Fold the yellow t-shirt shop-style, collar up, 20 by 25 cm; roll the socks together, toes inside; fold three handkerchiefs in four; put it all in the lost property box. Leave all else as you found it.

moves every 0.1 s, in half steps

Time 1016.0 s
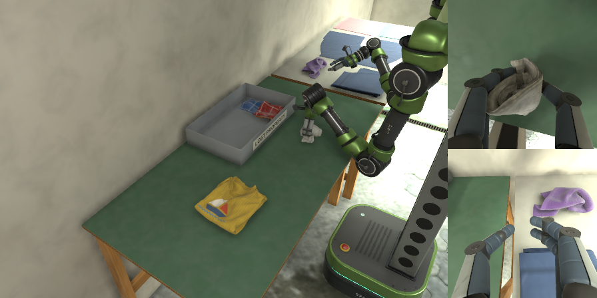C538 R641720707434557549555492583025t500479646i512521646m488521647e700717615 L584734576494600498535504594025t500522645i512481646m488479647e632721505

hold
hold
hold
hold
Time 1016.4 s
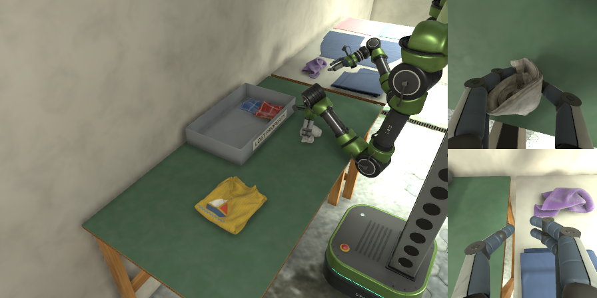C538 R641720707434557549555492583025t500479646i512521646m488521647e700717614 L583735576494600498535504594025t500522645i512481646m488479647e632721505

hold
L487476508504498503500
L474454517509496507500
L463436529513496510500
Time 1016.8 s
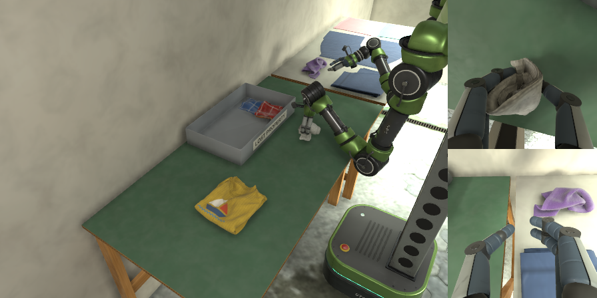C538 R641720707434557549555492583025t500479646i512521646m488521647e700717614 L581731578492600501533502594025t500522645i512481646m488479647e630721507

L458432532516496512500
L454436534516496512500
L452438534516494512500
L448444535516494512500
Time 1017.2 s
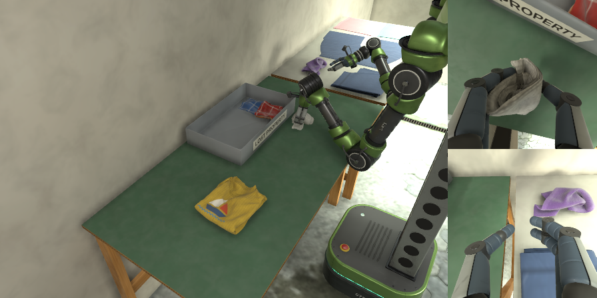C538 R641720707434557549555492583025t500479646i512521646m488521647e700717614 L573720584485598509531496595025t500522645i512481646m488479647e624719512

L446448535516494512500
L444452537513494510500
L441454540513492510500
L439458540511490509500
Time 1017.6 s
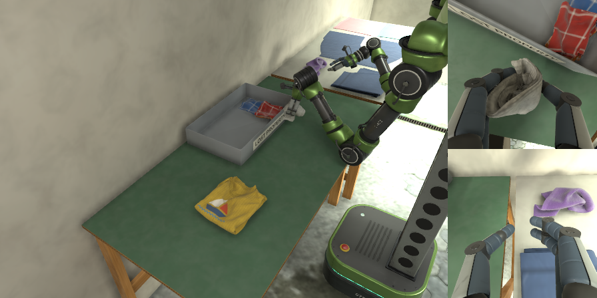C538 R641720707434557549555492583025t500479646i512521646m488521647e700717614 L565713590480597515528491595025t500522645i512481646m488479647e618717518

L435460543511488509500
L431462543511488509500
L429466544511488509500
L427472544511488509500
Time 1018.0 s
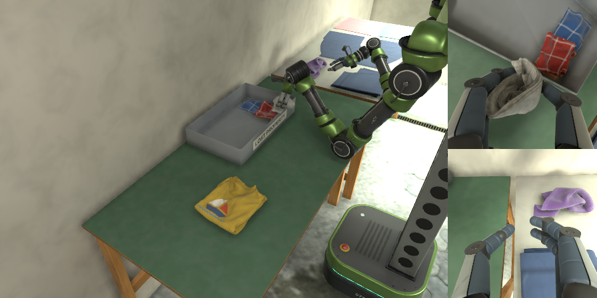C538 R641720707434557549555492583025t500479646i512521646m488521647e700717614 L553707598474594520522486597025t500522645i512481646m488479647e611713524

L427480546511488509500
L425490546511488507500
L424498548509490505500
L420504551508490503500
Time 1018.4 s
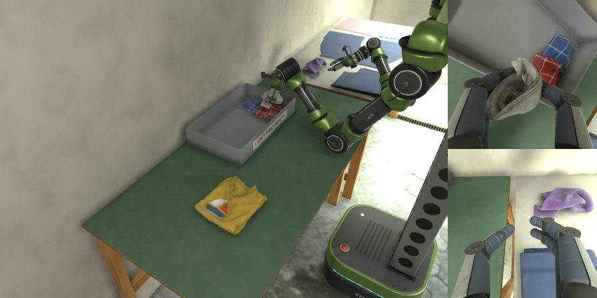C538 R641720707434557549555492583025t500479646i512521646m488521647e700717614 L540705607470593523516481597025t500522645i512481646m488479647e605709529

L418508551506490503500
L418512551506490503500
L422516550506490503500
L428518548508490501500
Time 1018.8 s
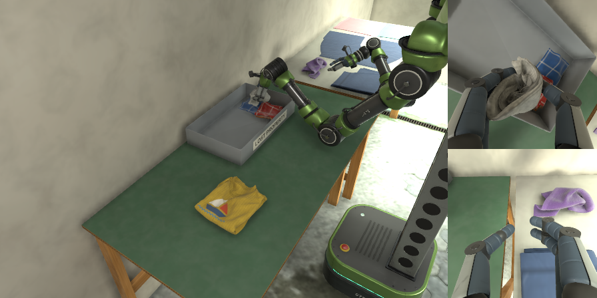C538 R641720707434557549555492583025t500479646i512521646m488521647e700717614 L527708616467591524511478597025t500522645i512481646m488479647e599704534

L435520545508490501500
L443524540506492501500
L448528535504494501500
L454536532504496501500
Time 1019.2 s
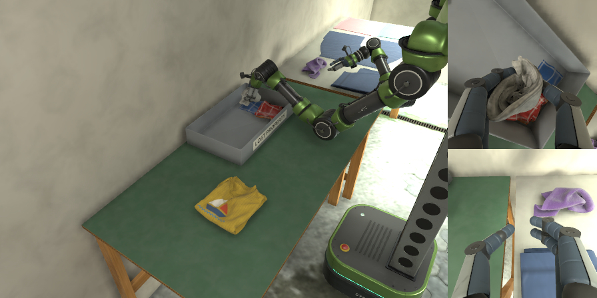C538 R641720707434557549555492583025t500479646i512521646m488521647e700717614 L518711622466591525507476597025t500522645i512481646m488479647e594699537

L457542528504496501500
L461550525504496501500
L465556523504496501500
L468560520504496501500
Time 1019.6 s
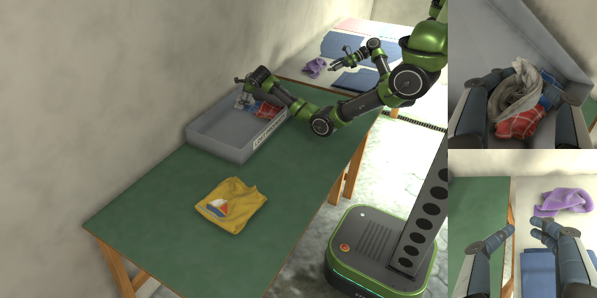C538 R641720707434557549555492583025t500479646i512521646m488521647e700717614 L512719627466590526505474596025t500522645i512481646m488479647e592696539

L474560517504496501500
L483546510502496500500
hold
hold
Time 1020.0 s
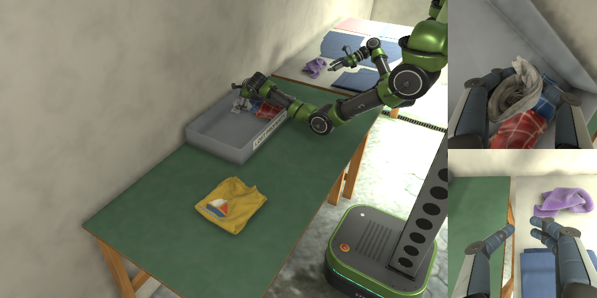C538 R641720707434557549555492583025t500479646i512521646m488521647e700717614 L508728630465590526503473596025t500522645i512481646m488479647e591695540

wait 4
L502498500
hold
hold
hold
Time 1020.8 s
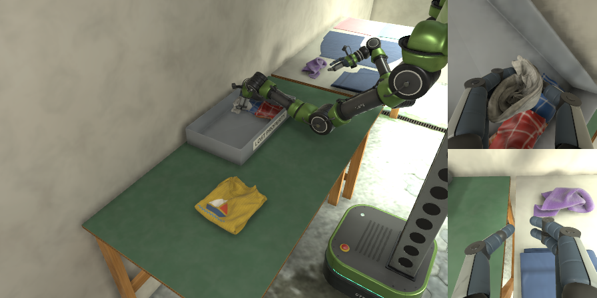C538 R641720707434557549555492583025t500479646i512521646m488521647e700717614 L508727630465590526503473596025t500522645i512481646m488479647e591695541

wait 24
L497514494500498500500
L495530493500496498500
L493542495
L494542499501496496500
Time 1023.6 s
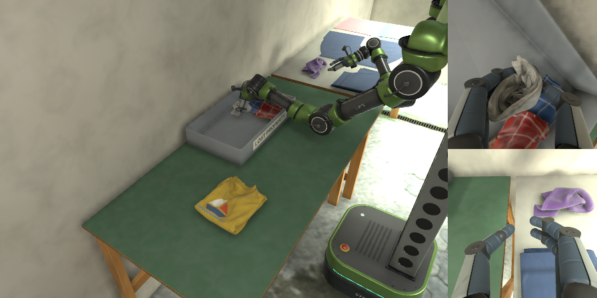C538 R641720707434557549555492583025t500479646i512521646m488521647e700717614 L507731629465590526501473596025t500522645i512481646m488479647e591695540

L493536507
L494530515
L493526525500498500500
L494524531
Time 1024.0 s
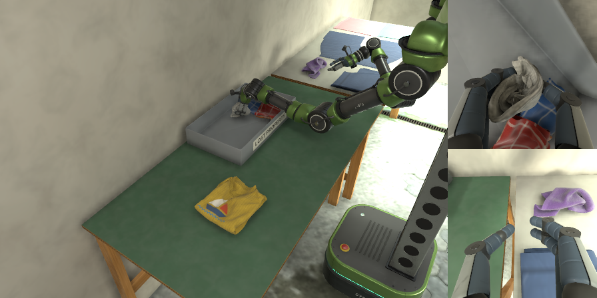C538 R641720707434557549555492583025t500479646i512521646m488521647e700717614 L506737632467591526499473596025t500522645i512481646m488479647e589693542

L492520533
L494516531
L494512529
L495512527
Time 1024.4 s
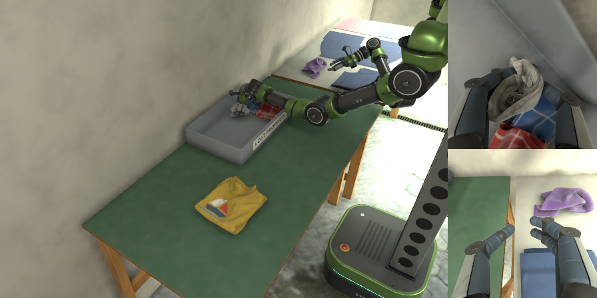C538 R641720707434557549555492583025t500479646i512521646m488521647e700717614 L505741637466591525499473596025t500522645i512481646m488479647e587687547

L495508527
L495506523
L498502514
L499500506
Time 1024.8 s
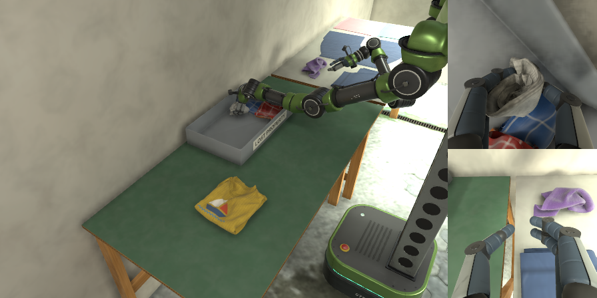C538 R641720707434557549555492583025t500479646i512521646m488521647e700717614 L504742642466591525499473596025t500522645i512481646m488479647e584681551

hold
hold
hold
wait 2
L503498496
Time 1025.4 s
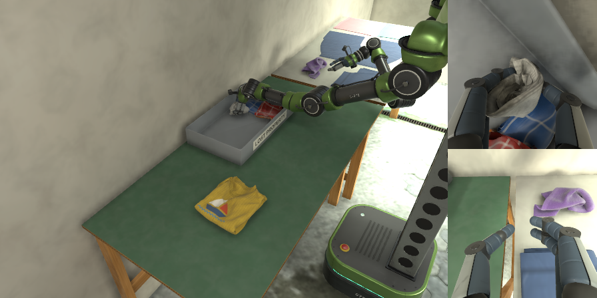C538 R641720707434557549555492583025t500479646i512521646m488521647e700717614 L504742642466591525499473596025t500522645i512481646m488480646e584680551

hold
hold
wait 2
L501496496t500503501i500496501m500496501
L503494494t500518503i500481503m500482503
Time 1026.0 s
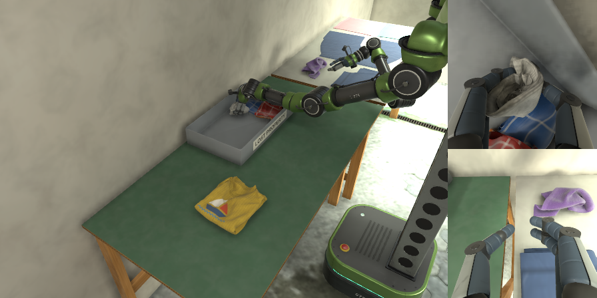C538 R641720707434557549555492583025t500479646i512521646m488521647e700717614 L504742642466591525499473596028t500524645i512479647m488478647e584680551

L503494492t500534501i500465501m500466501
L503494490t500536499i500463499m500463499
Lm500463497
L502504488m500468495
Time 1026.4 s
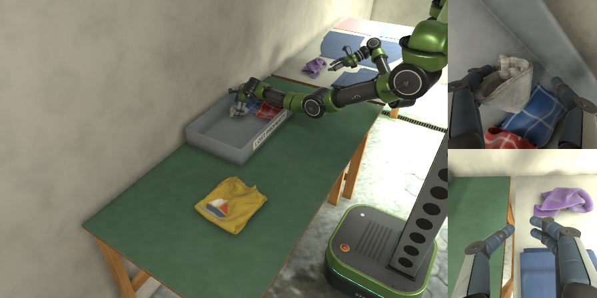C538 R641720707434557549555492583025t500479646i512521646m488521647e700717614 L504740641466591525499473596098t500560646i512442647m488449648e585682550

L500506488m500473494
L500508486t500501500m500477495
L502506486m500482495
Lm500487497
